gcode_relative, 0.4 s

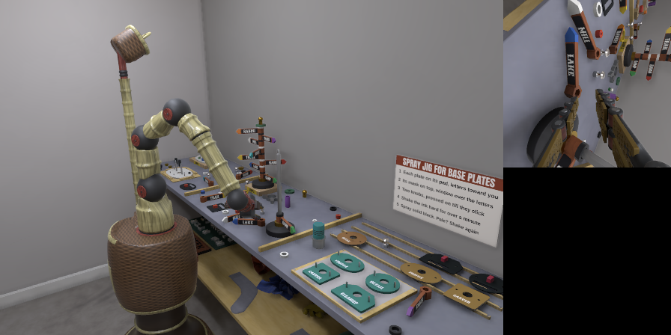R 470 -148 84, 48 69 -54, 20 52 83, 32. Base. Camera 23 -1661 761, 26 92 -28, 96 -29 -5

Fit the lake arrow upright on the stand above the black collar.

G91 G1 X2.9 Y5.8 Z3.7 A-6.4 B1.4 C-5.4 S32.4
